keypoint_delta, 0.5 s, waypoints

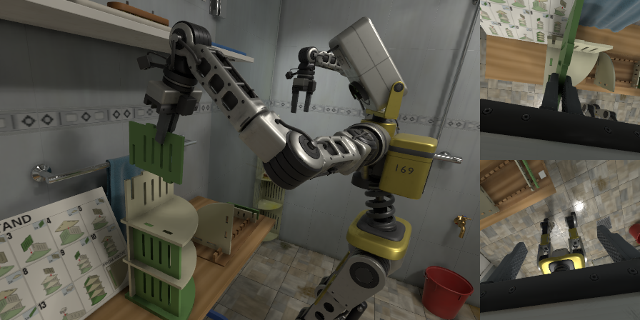R 257 81 1074, 0 100 0, 61 0 79, 110. L -161 127 563, -30 93 20, 51 -2 86, 7. Base. Camera 602, 2 28 96, 100 -8 0

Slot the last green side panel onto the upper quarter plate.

R500500500 L495507491501506480511505491
